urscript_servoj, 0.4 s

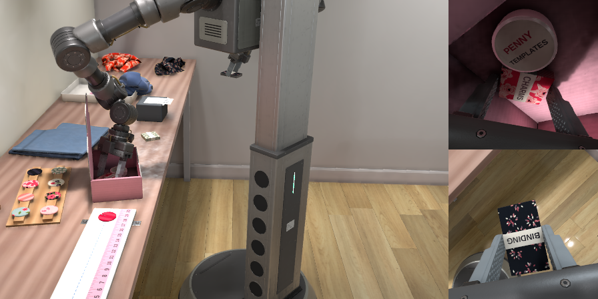R joints 42 67 -69 112 -49 -34 107, 463 -401 152, 40 7 -91, 16 -99 0, 49. L joints 55 52 -124 109 -61 -48 72, 225 472 21, -6 40 -91, -99 -16 0, 65. Torso joints 915. Base. Camera -1086 1394 809, 61 -69 -40, -74 -67 2
servoj([0.7352, 1.1656, -1.1980, 1.9610, -0.8466, -0.5963, 1.8648]) # right
rq_move(141) # right
servoj([0.9604, 0.9161, -2.1632, 1.8964, -1.0627, -0.8458, 1.2497]) # left
rq_move(104) # left
set_torso([0.915])
set_base([0.000, 0.000, 0.0000])

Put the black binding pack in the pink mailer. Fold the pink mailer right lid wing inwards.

servoj([0.7347, 1.1660, -1.1980, 1.9613, -0.8457, -0.5964, 1.8643]) # right
rq_move(145) # right
servoj([0.9799, 0.9283, -2.1608, 1.9340, -1.1039, -0.8479, 1.2835]) # left
rq_move(85) # left
set_base([0.000, 0.000, -0.0002])
